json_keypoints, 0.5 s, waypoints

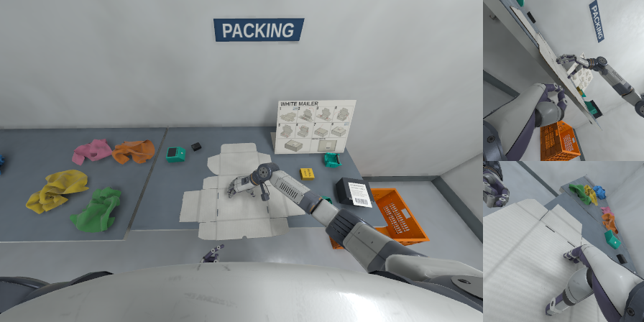R 470 -2 816, 1 2 -100, 0 100 2, 96, tips 15 -13 123, 21 104 125, 3 108 126, -12 106 122, -28 104 102. L 184 73 776, 12 -99 12, -99 -13 0, 0, tips 33 -78 95, 29 -110 121, 5 -40 64, -10 -38 59, -22 -37 54. Base. Head 0 53. Camera 122 -1 1556, 60 0 -80, 0 -100 0
{"right": {"points": [468.9, -4.8, 935.8, 469.8, -60.2, 814.6, 469.4, 55.7, 817.1], "thumb": [15.0, -12.5, 122.9], "index": [20.9, 103.9, 124.8], "middle": [3.3, 107.7, 125.6], "ring": [-12.4, 106.5, 121.8], "little": [-28.2, 104.0, 102.0]}, "left": {"points": [169.5, 190.8, 761.4, 174.5, 71.4, 775.7, 194.4, 73.9, 775.7], "thumb": [33.2, -78.3, 95.0], "index": [28.9, -110.4, 121.3], "middle": [5.4, -40.3, 63.9], "ring": [-9.9, -37.8, 58.9], "little": [-22.2, -37.0, 54.3]}, "base": [0.0, 0.0, 0.000], "head": [-0.003, 0.924]}

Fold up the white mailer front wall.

{"right": {"points": [468.6, -3.8, 929.7, 468.7, -62.1, 809.8, 468.3, 53.9, 809.5], "thumb": [15.0, -12.6, 122.8], "index": [20.9, 105.8, 124.6], "middle": [3.8, 106.2, 125.5], "ring": [-12.4, 106.7, 121.7], "little": [-28.1, 104.1, 102.0]}, "left": {"points": [212.1, 186.6, 790.6, 217.1, 67.2, 805.0, 237.0, 69.7, 805.0], "thumb": [33.2, -78.3, 95.4], "index": [28.9, -110.3, 121.3], "middle": [5.4, -40.3, 63.8], "ring": [-9.9, -37.2, 58.9], "little": [-22.0, -37.0, 54.2]}, "head": [-0.005, 0.924]}
